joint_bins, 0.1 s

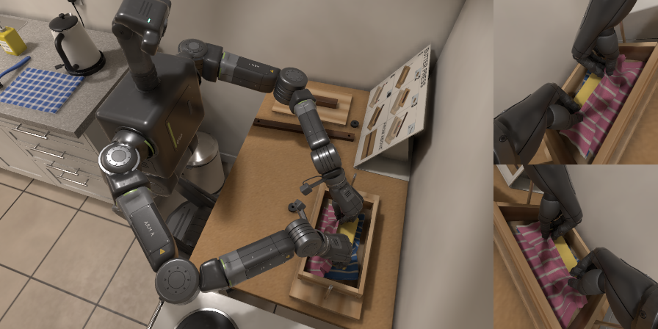R joints 74 42 -80 86 66 -52 18, 586 -170 74, 0 0 -100, 88 48 0, 0, tips 17 40 125, 23 53 126, 3 48 126, -12 47 121, -28 49 110. L joints 77 11 -82 71 54 -58 37, 591 -52 74, 0 -1 -100, -88 48 0, 0, tips 15 -40 125, 21 -53 126, 4 -49 126, -13 -47 122, -28 -49 109. Torso joints 316. Base. Camera 533 -576 1045, -24 53 -81, 94 33 -6

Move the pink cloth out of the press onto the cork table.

131 129 130 130 130 123 128 1 128 128 128 128 128 128 128 128 128 128 128 128 128 128 128 131 129 130 130 130 124 128 0 128 128 128 128 128 128 128 128 128 128 128 128 128 128 128 128 128 128 128
